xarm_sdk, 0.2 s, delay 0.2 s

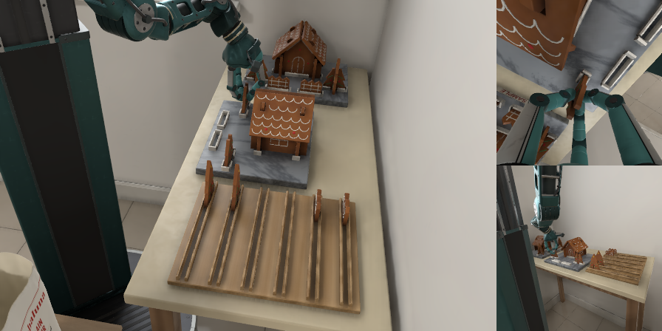R -44 473 65, 4 5 -100, -67 -74 -6, 4, tips 0 -15 153, 7 4 150, -7 4 150. Base. Camera 823 -107 658, -64 45 -62, 54 84 5
arm.set_servo_cartesian([-43.7, 473.4, 65.4, -176.3, 0.1, -42.1])
arm.set_gripper_position(22)
arm.move_thumb(0.0, -14.7, 152.6)
arm.move_index(7.0, 4.0, 149.9)
arm.move_middle(-7.0, 4.0, 149.6)
base.move(0.0, 0.0, 0.0)

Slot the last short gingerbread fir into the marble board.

arm.set_servo_cartesian([-44.0, 473.9, 54.1, -176.3, 0.1, -42.1])
arm.set_gripper_position(0)
arm.move_thumb(0.0, 2.9, 143.1)
arm.move_index(-8.4, -4.9, 138.8)
arm.move_middle(8.4, -4.6, 138.9)
base.move(-0.2, 0.0, 0.0)
